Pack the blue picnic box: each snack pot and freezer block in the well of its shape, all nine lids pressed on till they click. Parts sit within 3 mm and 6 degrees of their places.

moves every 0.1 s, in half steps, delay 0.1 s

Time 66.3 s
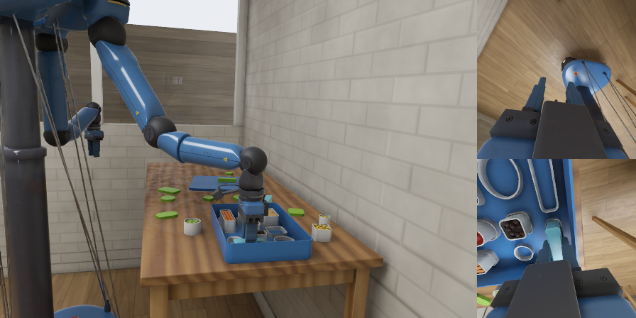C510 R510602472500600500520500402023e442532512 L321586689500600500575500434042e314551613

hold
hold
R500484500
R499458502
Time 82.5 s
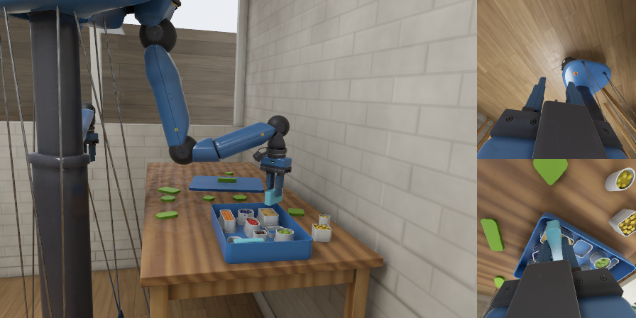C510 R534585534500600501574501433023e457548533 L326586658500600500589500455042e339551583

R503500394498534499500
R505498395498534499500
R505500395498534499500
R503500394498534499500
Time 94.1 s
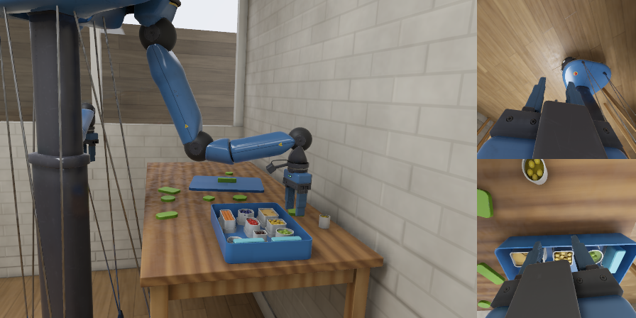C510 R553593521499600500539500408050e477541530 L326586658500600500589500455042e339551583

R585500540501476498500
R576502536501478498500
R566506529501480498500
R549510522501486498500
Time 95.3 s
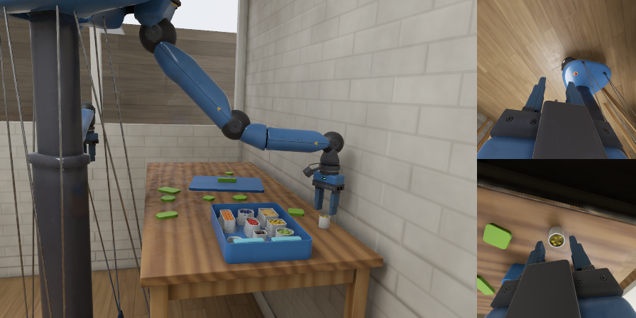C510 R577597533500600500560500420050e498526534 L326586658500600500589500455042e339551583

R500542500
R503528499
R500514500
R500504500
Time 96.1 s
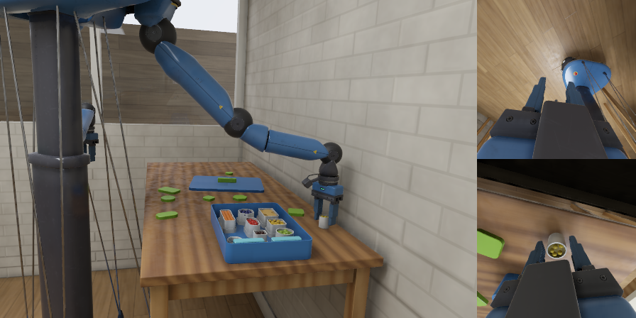C510 R577605533500600500560500420050e500524534 L326586658500600500589500455042e339551583

hold
R500500500500500500460
R500498500500500500465
R500498500
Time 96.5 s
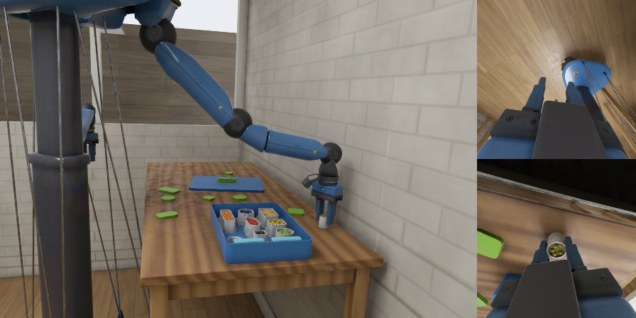C510 R577605533500600500560500420034e500525534 L326586658500600500589500455042e339551583

hold
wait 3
R496474498
R492448494
R472434485500498500500
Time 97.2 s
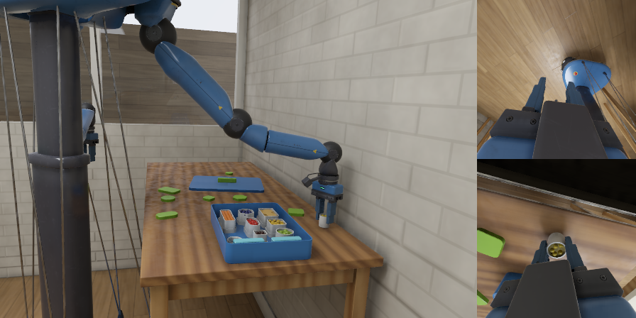C510 R577601533501600500560499420034e497527533 L326586658500600500589500455042e339551583

R450432474
R429446462502498501500
R417466454
R410484451499498502500
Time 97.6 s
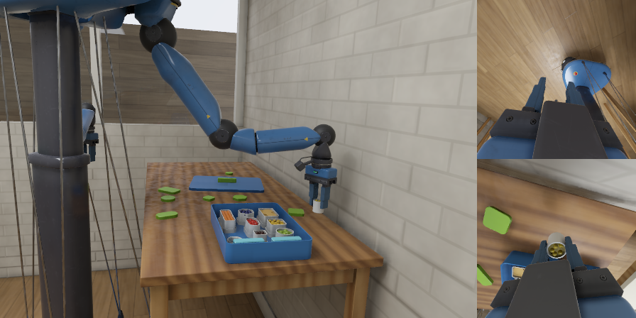C510 R565588526501600500561500421034e483538530 L326586658500600500589500455042e339551583

R408494450499496502500
R408498450
R408500450499498502500
R406502450499498502500
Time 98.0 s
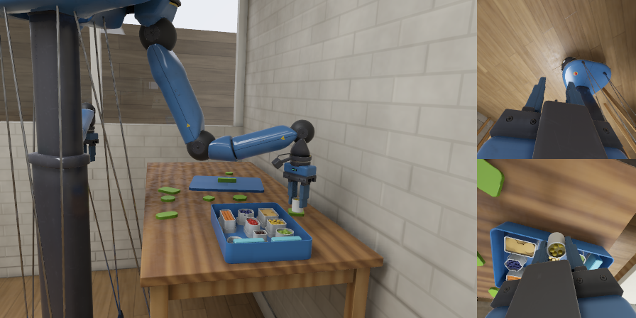C510 R546587515501600500563500422034e466546528 L326586658500600500589500455042e339551583

R406502450499496502500
R406502450
R406502450499498502500
R408502450
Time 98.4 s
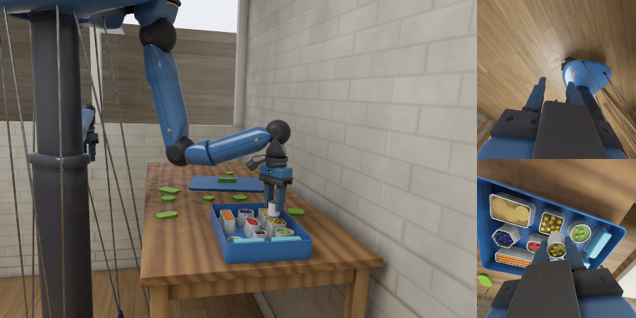C510 R525587504501600500564500424034e450549529 L326586658500600500589500455042e339551583

R412504452499498502500
R421504456499496502500
R433506464
R451508472
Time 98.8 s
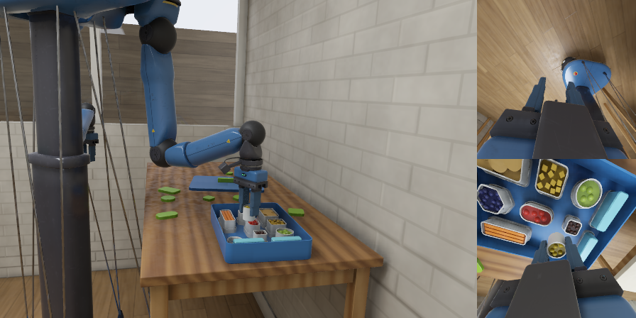C510 R507587494501600500566500425034e439551532 L326586658500600500589500455042e339551583

R469510482
R484510491
R495508498500500500500
R500506500
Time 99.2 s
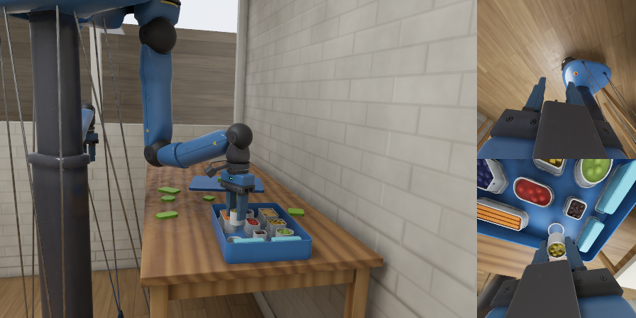C510 R501589490500600500566500425034e437551534 L326586658500600500589500455042e339551583

hold
R500500500
hold
hold
R499524502
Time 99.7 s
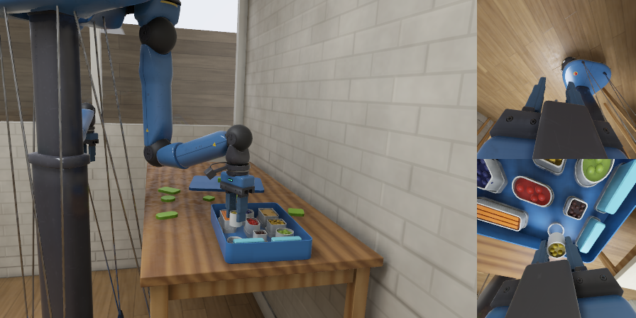C510 R501590490500600500566500425034e437551534 L326586658500600500589500455042e339551583

R497548501
R497552501
R500546500
R500536500
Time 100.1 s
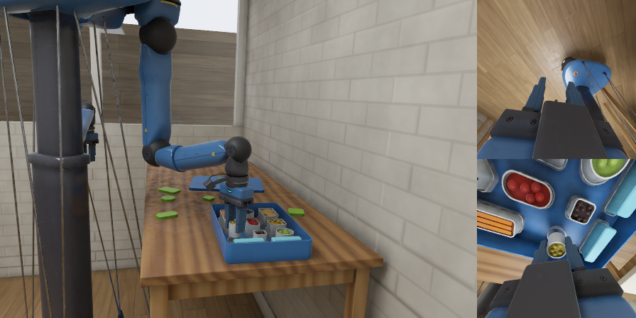C510 R501601491500600500566500425034e435551535 L326586658500600500589500455042e339551583

R500526500
R500514500
hold
hold
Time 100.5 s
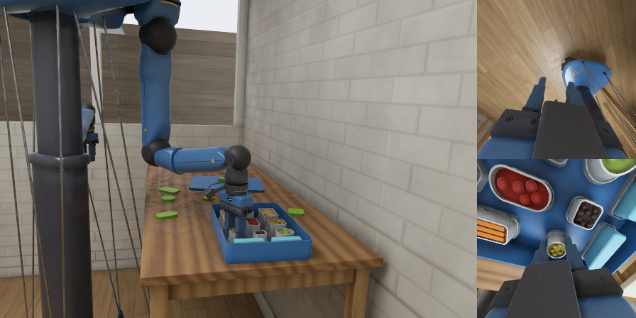C510 R501604491500600500566500425034e435551535 L326586658500600500589500455042e339551583

R500502500500500500510
R500502500500500500508
hold
hold
hold
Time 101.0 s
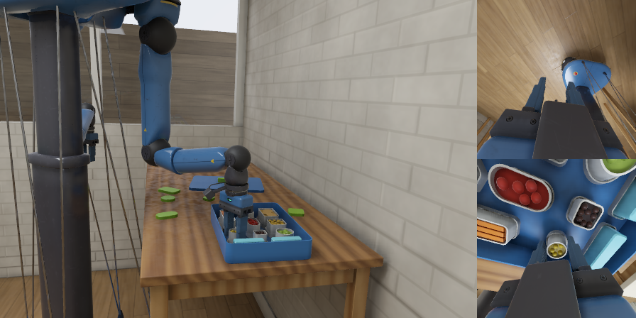C510 R501605491500600500566500425042e435551535 L326586658500600500589500455042e339551583

hold
R500486500
R500460500
R506446516500498500500
R516448547500496500500
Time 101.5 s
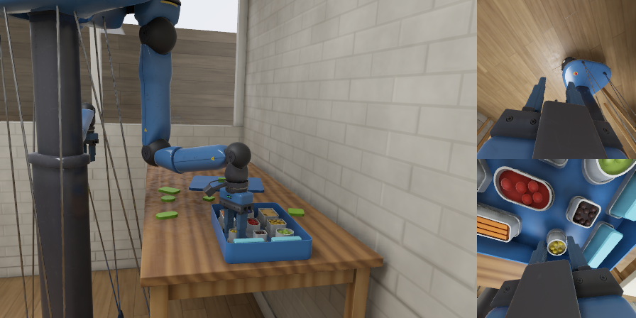C510 R501599491501600500566500425042e435551535 L326586658500600500589500455042e339551583

R527462573499496502514
R534482590502494501500
R538498596502494501500
R537502598502494501500
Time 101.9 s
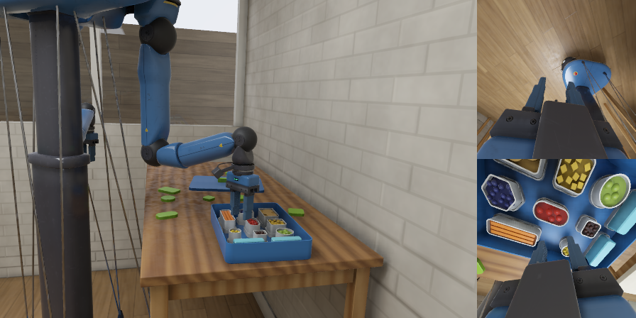C510 R507592508500600500569500428044e434551535 L326586658500600500589500455042e339551583

R537500600500494500500
R537500600501494498500
R532500600503494499500
R524500603502494501500
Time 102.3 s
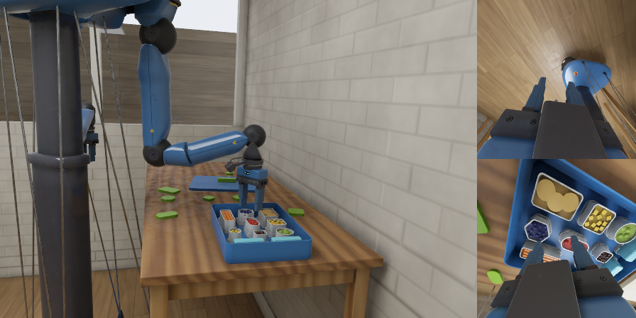C510 R515592529500600499572499431056e438551534 L326586658500600500589500455042e339551583

R513500604502494501500
R501500606503494499500
R487502604503492499500
R472500602503492499500
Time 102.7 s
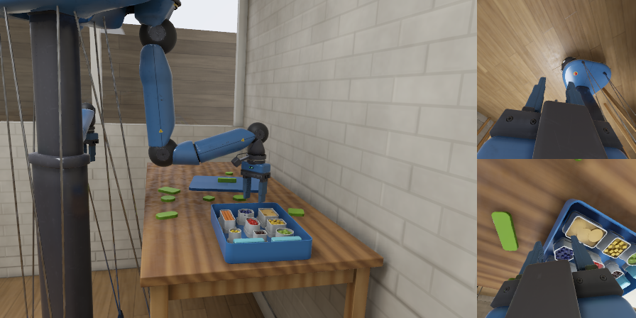C510 R517592552500600499576500435056e440551535 L326586658500600500589500455042e339551583

R458500595502494501500
R445500589502494501500
R434500580502492501500
R424502573502494501500
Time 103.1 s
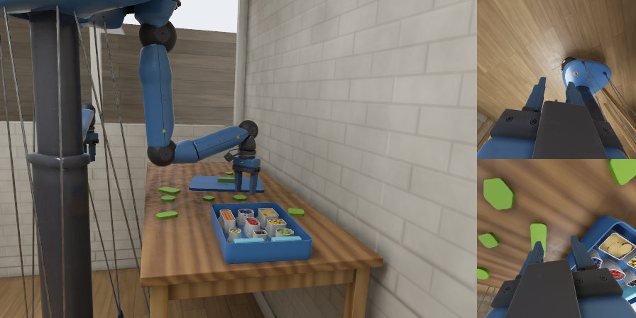C510 R506592573500600500579500439056e437551535 L326586658500600500589500455042e339551583

R420502567502494501500
R417502564502494501500
R419506565502494501500
R420516561502494501500
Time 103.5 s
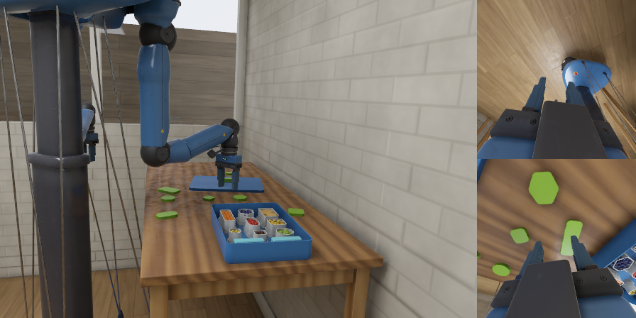C510 R489593587500600500582499443056e433551531 L326586658500600500589500455042e339551583

R430526554502496501500
R446536544501496503500
R463540529
R480536515
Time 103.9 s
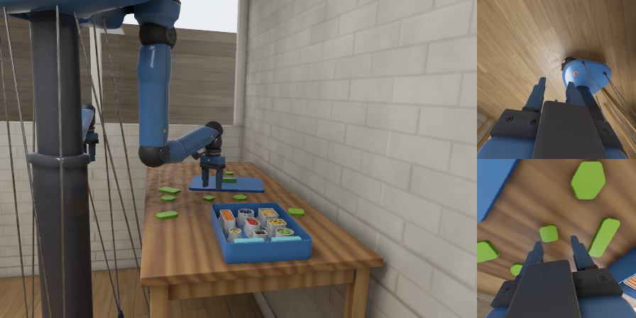C510 R475599598500600500584500446056e434551530 L326586658500600500589500455042e339551583

R493524506
R497512501
R500504500
R500502500
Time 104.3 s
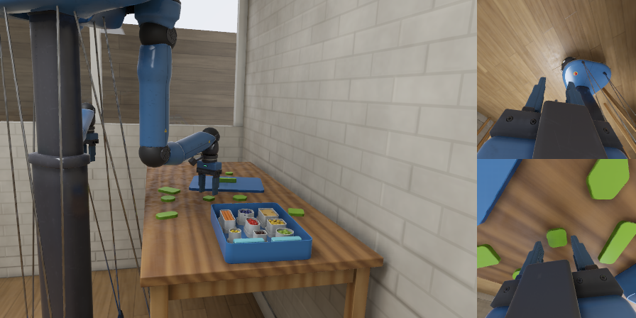C510 R473603599500600500584500446056e434551530 L326586658500600500589500455042e339551583

hold
hold
hold
R503514499499500497500
R504526500
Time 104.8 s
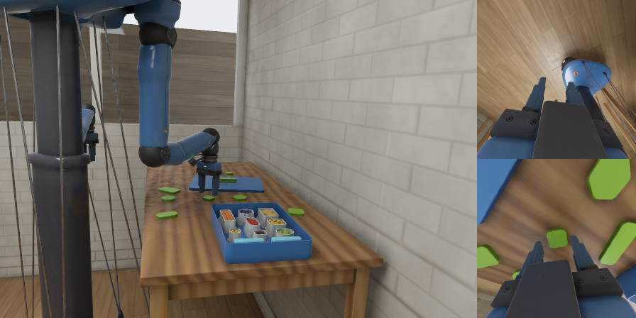C510 R473605599500600500584500446056e434551530 L326586658500600500589500455042e339551583

R504526502
R502520501
R500512500
hold
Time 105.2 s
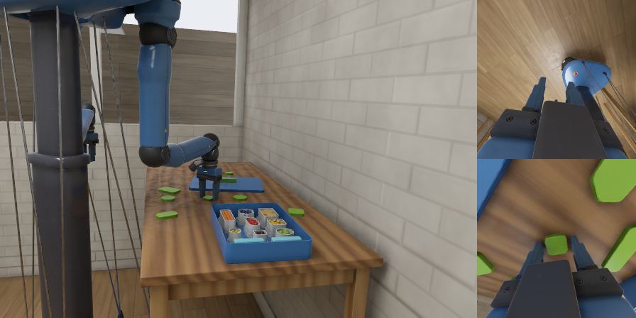C510 R474609599501600500584499446056e434551530 L326586658500600500589500455042e339551583

hold
R500498500500500500460
R500498500500500500460
R500500500500500500460
R500500500
R500500500500500500460
